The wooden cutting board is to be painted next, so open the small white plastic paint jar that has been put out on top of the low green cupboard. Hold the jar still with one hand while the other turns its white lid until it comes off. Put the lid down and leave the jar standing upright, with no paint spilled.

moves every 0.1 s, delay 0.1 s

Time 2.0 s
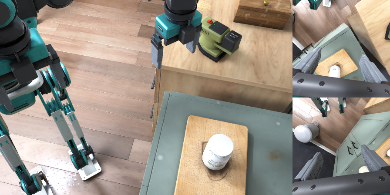C555 R445619336500600500585500553094e381579302 L517640381500600500585500553094e503591454

hold
R500503500 L500503500
R500510500e500509500 L500510500e500510500
R500518500e500518500 L500518500e500518500
R500521500e500522500 L500521500e500521500
R500518500e500520500 L500518500e500519500
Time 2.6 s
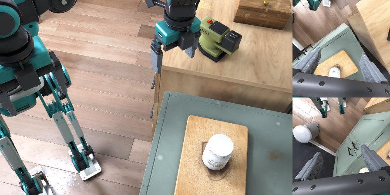C555 R445626336500600500585500553094e381585302 L517647381500600500585500553094e503597454

R500512500e500514501 L500512500e500514500
R500505500 L500505500e499504500
hold
hold
hold
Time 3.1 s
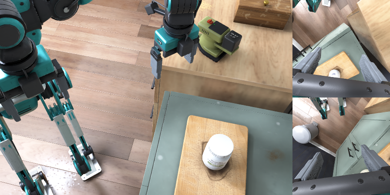C555 R445629336500600500585500553094e381589302 L517650381500600500585500553094e503600454

R508506498501507496500 L503500495500507500500
R517513496502515490500 L507500488500516500500
R528523493504525483500 L513500479500528500500
R537530492507533477500 L518499472500537500500
R542534490512537474500 L520499468500542500500
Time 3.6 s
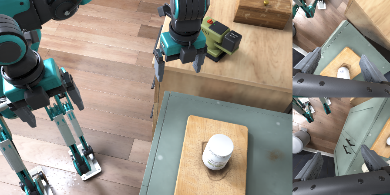C555 R456638334524597502595476520094e379593298 L522650373500600500599500517094e504593444

R544534490516538472500 L520500466500545500500
R545534490521537472500 L521501466499545500500
R545533490525535472500 L521501467499545500500
R544532491528532473500 L521502466499545500500
R543531491531528473500 L521503466499545499500
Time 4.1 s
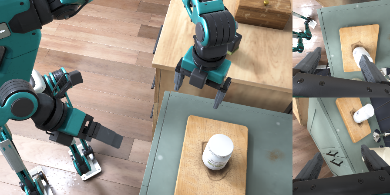C555 R483658328574567505555445437094e377612291 L535651353499600501572501430094e507589423

R541529492532524474500 L519504469499543499500
R538527492533520475500e501586509 L519505471499540499500
R538526493535517476500e501590523 L519508472500540500500
R538526493536514476500 L518511472500540500500
R530523494530510480500 L514511478499533499500
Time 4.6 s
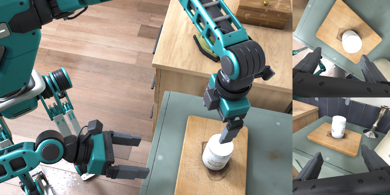C555 R504673325597525507511486402094e379657300 L544655337499600501504501400094e508595402

R520517496521506486500 L509510486499523499500
R511509498511503492500 L505505494499513499500
R504504498504502497500e501513513 L502502498
Re500507506 L501500500500500500500
hold
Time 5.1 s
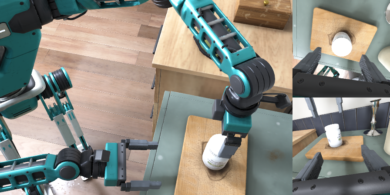C555 R508676324599514506506500400094e381671311 L546657335500600500487500401094e508598397

hold
L500504500500505500488
L501509499500512500500
L502516499500520500500
L502520499500526500500
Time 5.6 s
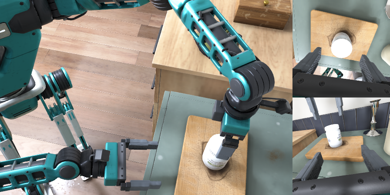C555 R508676324599514506506500400094e381671311 L547661334500600500470500404094e509600397

L501523500500529500500
L501523500500528500500
L501517500500522500500e500504499
L501511499499514500465e498498499
L500504499499507500500
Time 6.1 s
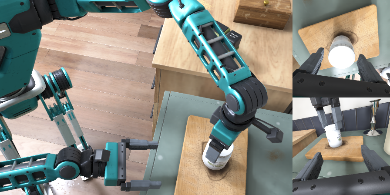C555 R508676324599514506506500400094e381671311 L547671334500600500432500426073e509604396

hold
hold
hold
hold
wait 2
R504502500 L498496499
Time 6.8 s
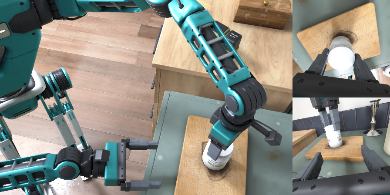C555 R508676324599514506506500400094e381671311 L547671334500600500431500428060e509603396

R510504500 L494492497
R517505499e516497510 L487490490
R522506498e521495514 L479491485
R525506498500501500500 L472494482
R527505499 L468498482
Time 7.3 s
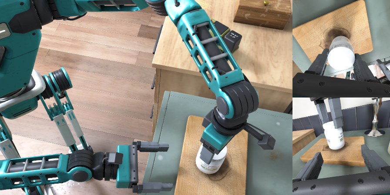C555 R518679323599514505505500400094e390668316 L539668328500600500431500428060e508600394

R527505501 L469503485
R525504500500501500490 L474507489
R519502500 L482507495
R512500500 L489506498500500500500
R506499499 L495503500
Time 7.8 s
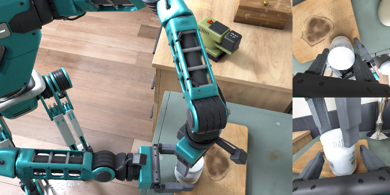C555 R530681323599514504504500400084e403657323 L526671323500600500431500428060e506599392

hold
hold
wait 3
R499500500500500500466
hold
R500500500
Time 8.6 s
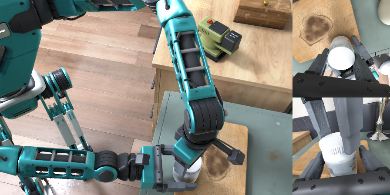C555 R530680323599514504504500400080e403656323 L526671323500600500431500428060e506599392

hold
hold
hold
L499500500501493500500
L499499500501480500500
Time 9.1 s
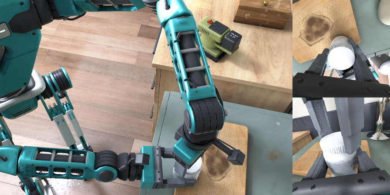C555 R530680323599514504504500400065e403656323 L526671323500600500432500427060e506599392

L500499500500464500500
L501499500500450500500
L501499501500446500500
L500499501501452500500
L499500500501467500512
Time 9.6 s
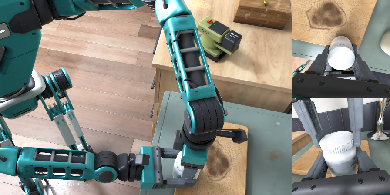C555 R530680323599514504504500400065e404656323 L526671323500600499508499400060e505596391

L499500500501485500500
hold
hold
L500501500500512500500
L500501500500534500500
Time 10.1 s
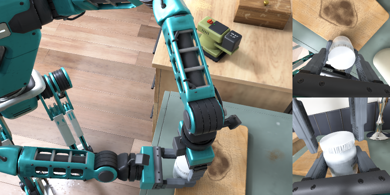C555 R530680323599514504504500400065e404656324 L526671323500600500515500401072e505596390

L500500500500550500500
L500500500500556500500e503505502
L500500500500557500500
L500500500500557500500
L500500500500543500476
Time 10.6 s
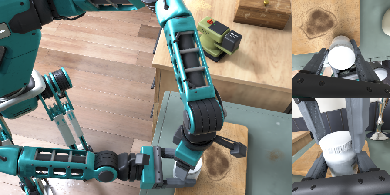C555 R530680323599514504504500400065e404656324 L526671323500600500431500428072e507599392

L500500500500521500500
hold
hold
hold
hold
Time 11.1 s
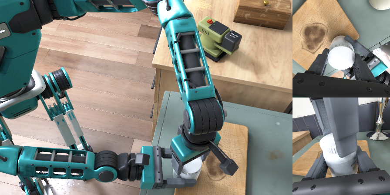C555 R530680323599514504504500400065e404656324 L526671323500600500413500451060e507600392

L500500500500494500500
L500500500500484500500
L500500500500470500500
L500500500500455500500
L500500500500446500500
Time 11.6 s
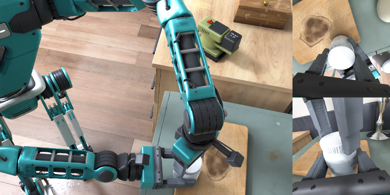C555 R530680323599514504504500400065e404656323 L526671323500600500442500419060e506599392

L500500500500443500500
L500500500500442500500e494490496
L500500500500442500500
L500500500500442500500
L500500501500442500500e499498499
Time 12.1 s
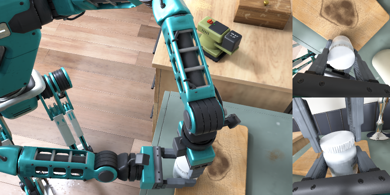C555 R530680323599514504504500400065e404656324 L526671323500600500555500416060e504594390

L500500501500443500500e501501501
L500500500500443500500e501501500
L500500500500442500500e500500499
L500500500500442500500e500501500
L500500501500442500500
